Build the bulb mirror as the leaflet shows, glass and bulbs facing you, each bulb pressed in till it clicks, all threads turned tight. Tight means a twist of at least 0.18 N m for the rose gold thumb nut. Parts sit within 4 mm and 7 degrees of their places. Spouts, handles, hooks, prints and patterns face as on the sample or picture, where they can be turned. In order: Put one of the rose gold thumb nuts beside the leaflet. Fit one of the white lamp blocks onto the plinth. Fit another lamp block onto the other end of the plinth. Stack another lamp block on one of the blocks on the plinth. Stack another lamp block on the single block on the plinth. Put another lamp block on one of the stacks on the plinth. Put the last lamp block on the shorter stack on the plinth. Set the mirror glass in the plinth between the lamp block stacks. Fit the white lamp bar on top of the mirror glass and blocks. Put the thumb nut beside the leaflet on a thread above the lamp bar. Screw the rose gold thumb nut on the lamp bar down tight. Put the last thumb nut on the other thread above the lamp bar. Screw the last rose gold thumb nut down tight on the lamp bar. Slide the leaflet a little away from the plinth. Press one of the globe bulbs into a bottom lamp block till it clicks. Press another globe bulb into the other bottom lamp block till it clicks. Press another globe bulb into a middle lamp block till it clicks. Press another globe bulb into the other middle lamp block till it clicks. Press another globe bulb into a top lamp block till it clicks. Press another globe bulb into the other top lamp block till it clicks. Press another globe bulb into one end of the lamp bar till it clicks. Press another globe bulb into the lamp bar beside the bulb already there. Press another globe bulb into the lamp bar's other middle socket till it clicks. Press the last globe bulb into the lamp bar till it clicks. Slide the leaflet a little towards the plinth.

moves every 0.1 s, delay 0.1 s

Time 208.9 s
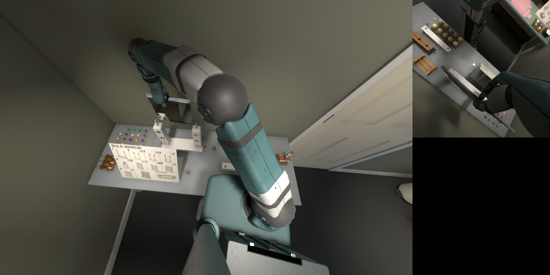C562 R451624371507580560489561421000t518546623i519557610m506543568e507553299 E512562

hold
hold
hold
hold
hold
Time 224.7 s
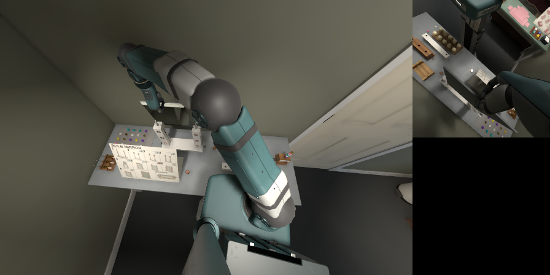C562 R447625363510582556496557418000t516546623i519558610m506543568e504553296 E512562

R504502500500499500500
R504501500
R503500500
R502500499
hold
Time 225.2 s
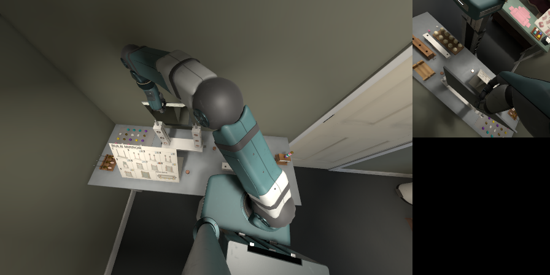C562 R449626363509582556496556418000t516546623i519558610m506543568e505553297 E512562

hold
hold
hold
hold
hold
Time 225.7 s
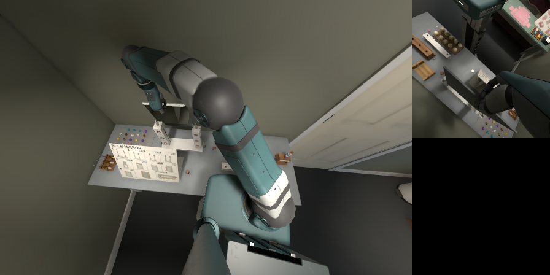C562 R449627363509582556496556418000t516546623i519558610m506543568e505553296 E512562

R500498500
R501499501
R501499501
hold
hold
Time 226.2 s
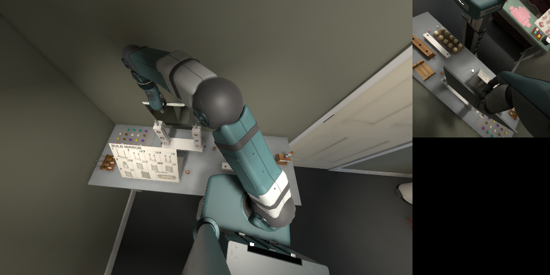C562 R449627364509582556496556418000t516546623i519558610m506543568e505553297 E512562

hold
hold
hold
hold
hold
